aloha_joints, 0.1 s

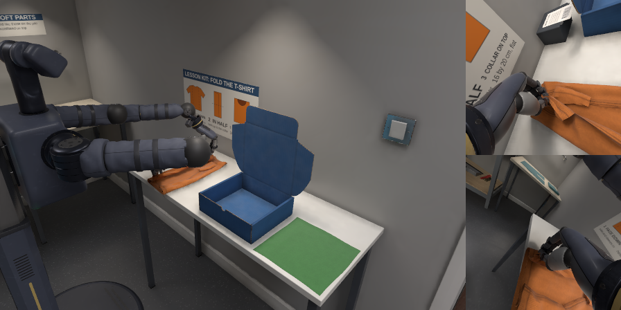R joints 93 40 -115 115 85 -18 -4, 436 -5 866, 5 21 -98, 20 95 22, 0, tips 13 50 120, 19 57 126, 4 57 126, -13 50 121, -28 52 109. L joints 81 -1 -76 37 79 -58 -10, 711 -42 896, -5 4 -100, -71 70 7, 0, tips 17 -47 121, 21 -61 126, 4 -53 124, -12 -51 122, -28 -53 109. Torso joints 647. Base. Camera -174 -1077 1549, 64 63 -44, 71 -71 1
[1.407, -0.012, -1.323, 0.640, 1.380, -1.014, -0.181, 0.00, 0.017, -0.047, 0.121, 0.021, -0.061, 0.126, 0.004, -0.053, 0.124, -0.012, -0.051, 0.122, -0.028, -0.053, 0.109, 1.622, 0.696, -2.011, 2.013, 1.486, -0.322, -0.075, 0.00, 0.013, 0.050, 0.120, 0.019, 0.057, 0.126, 0.004, 0.057, 0.126, -0.013, 0.050, 0.121, -0.028, 0.052, 0.109, 0.647, 0.000, 0.000, 0.000]

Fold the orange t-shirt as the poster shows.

[1.424, -0.046, -1.425, 0.597, 1.450, -0.967, -0.157, 0.00, 0.020, -0.072, 0.108, 0.020, -0.040, 0.117, 0.005, -0.046, 0.121, -0.012, -0.050, 0.122, -0.028, -0.053, 0.109, 1.607, 0.718, -2.015, 2.013, 1.521, -0.300, -0.131, 0.00, 0.019, 0.070, 0.108, 0.020, 0.037, 0.117, 0.005, 0.046, 0.121, -0.013, 0.051, 0.121, -0.027, 0.053, 0.109, 0.645, 0.000, 0.000, 0.000]
